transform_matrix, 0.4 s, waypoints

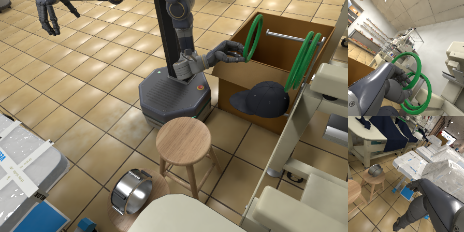R 479 7 976, -1 13 -99, 97 25 2, 96, tips 15 -12 123, 21 106 124, 4 106 125, -13 107 122, -28 104 102. L 173 538 796, -8 100 -2, 92 7 -40, 12, tips 15 -30 124, 22 -58 125, 4 -55 125, -13 -59 121, -27 -54 109. Camera 831 771 1309, -45 -45 -77, -57 81 -14
right matrix: -0.248 0.969 -0.011 0.479 0.960 0.247 0.132 0.007 0.131 0.022 -0.991 0.976; gripper: 0.096; thumb: 0.015 -0.012 0.123; index: 0.021 0.106 0.124; middle: 0.004 0.106 0.125; ring: -0.013 0.107 0.122; little: -0.028 0.104 0.102
left matrix: 0.394 0.916 -0.081 0.173 0.053 0.066 0.996 0.538 0.918 -0.396 -0.023 0.796; gripper: 0.012; thumb: 0.015 -0.030 0.124; index: 0.022 -0.058 0.125; middle: 0.004 -0.055 0.125; ring: -0.013 -0.059 0.121; little: -0.027 -0.054 0.109

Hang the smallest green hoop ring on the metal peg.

right matrix: -0.248 0.969 -0.010 0.479 0.960 0.247 0.133 0.007 0.131 0.023 -0.991 0.976
left matrix: 0.397 0.915 -0.074 0.167 0.048 0.060 0.997 0.559 0.916 -0.400 -0.020 0.790; gripper: 0.000; thumb: 0.015 -0.056 0.114; index: 0.020 -0.044 0.120; middle: 0.004 -0.048 0.122; ring: -0.013 -0.058 0.121; little: -0.028 -0.054 0.109
